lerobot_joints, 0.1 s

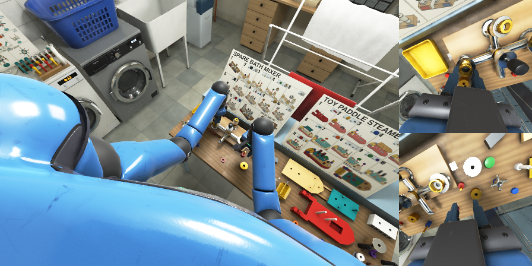R joints -22 9 103 0 -111 52, 454 -67 131, 0 0 -100, -50 -87 0, 35. L joints -9 26 74 0 -100 -41, 583 136 110, 0 0 -100, -76 -65 0, 32. Torso joints 811. Base. Camera 90 25 868, 44 18 -88, 39 -92 0
{"right_j1.pos": -21.7, "right_j2.pos": 8.9, "right_j3.pos": 102.5, "right_j4.pos": 0.1, "right_j5.pos": -111.3, "right_j6.pos": 51.6, "right_grip.pos": 37, "left_j1.pos": -9.0, "left_j2.pos": 25.6, "left_j3.pos": 74.4, "left_j4.pos": 0.0, "left_j5.pos": -100.2, "left_j6.pos": -40.7, "left_grip.pos": 34, "t1.pos": 811.4, "forward.pos": 0.0, "left.pos": 0.0, "turn_left.pos": 0.0}

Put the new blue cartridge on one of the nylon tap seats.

{"right_j1.pos": -25.4, "right_j2.pos": 10.3, "right_j3.pos": 100.0, "right_j4.pos": 0.0, "right_j5.pos": -110.1, "right_j6.pos": 52.8, "right_grip.pos": 37, "left_j1.pos": -6.8, "left_j2.pos": 24.0, "left_j3.pos": 79.1, "left_j4.pos": 0.1, "left_j5.pos": -103.2, "left_j6.pos": -42.8, "left_grip.pos": 34, "t1.pos": 811.4, "forward.pos": -0.1, "left.pos": 0.0, "turn_left.pos": 0.0}
